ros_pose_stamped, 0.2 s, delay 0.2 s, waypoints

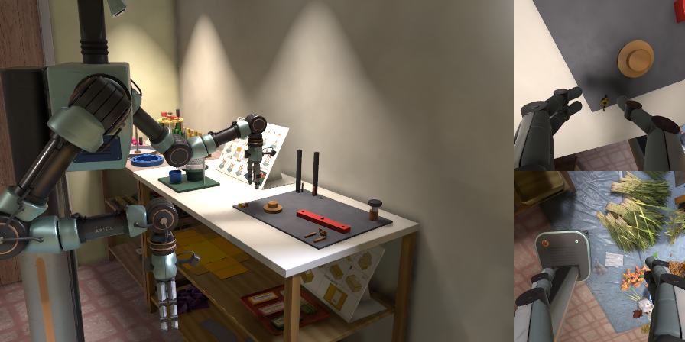R 185 -261 825, 0 -6 -100, 1 -100 6, 126, tips 0 -75 146, 12 74 147, -12 74 147. L 571 378 922, 0 0 -100, -6 -100 0, 50, tips 0 34 145, 12 -33 147, -12 -33 147. Base. Camera 151 -1210 1426, 25 93 -27, 97 -26 1
right_pose: {position: {x: 0.1853, y: -0.2613, z: 0.8248}, orientation: {x: 1.000, y: 0.005, z: 0.001, w: 0.031}}
right_gripper: {position: 0.1261}
right_thumb: {thumb_x: 0.0000, thumb_y: -0.0749, thumb_z: 0.1456}
right_index: {index_x: 0.0115, index_y: 0.0737, index_z: 0.1467}
right_middle: {middle_x: -0.0115, middle_y: 0.0737, middle_z: 0.1467}
left_pose: {position: {x: 0.5711, y: 0.3784, z: 0.9219}, orientation: {x: 1.000, y: -0.028, z: -0.002, w: 0.002}}
left_gripper: {position: 0.0499}
left_thumb: {thumb_x: 0.0000, thumb_y: 0.0341, thumb_z: 0.1453}
left_index: {index_x: 0.0115, index_y: -0.0327, index_z: 0.1466}
left_middle: {middle_x: -0.0115, middle_y: -0.0330, middle_z: 0.1467}
base: {forward: 0.0000, left: 0.0000, turn_left: 0.000}

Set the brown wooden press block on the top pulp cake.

right_pose: {position: {x: 0.1850, y: -0.2607, z: 0.8250}, orientation: {x: 0.999, y: 0.006, z: 0.006, w: 0.034}}
right_index: {index_x: 0.0115, index_y: 0.0736, index_z: 0.1467}
right_middle: {middle_x: -0.0115, middle_y: 0.0736, middle_z: 0.1468}
left_pose: {position: {x: 0.6156, y: 0.3136, z: 0.9015}, orientation: {x: 0.997, y: 0.076, z: 0.000, w: -0.001}}
left_gripper: {position: 0.0503}
left_thumb: {thumb_x: 0.0000, thumb_y: 0.0346, thumb_z: 0.1455}
left_index: {index_x: 0.0115, index_y: -0.0331, index_z: 0.1467}
left_middle: {middle_x: -0.0115, middle_y: -0.0336, middle_z: 0.1468}
base: {forward: -0.0001, left: 0.0001, turn_left: 0.001}
